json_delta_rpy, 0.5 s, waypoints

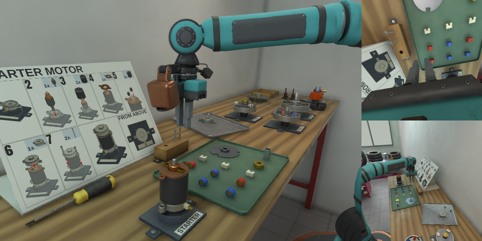R 615 199 131, 0 1 -100, -97 25 1, 15. Camera 387 825 339, 34 -90 -29, -93 -36 3

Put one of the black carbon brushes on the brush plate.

{"arm": {"position": {"x": 63.9, "y": -204.9, "z": -32.9}, "rotation": {"roll": -0.7, "pitch": -0.2, "yaw": 0.6}}}
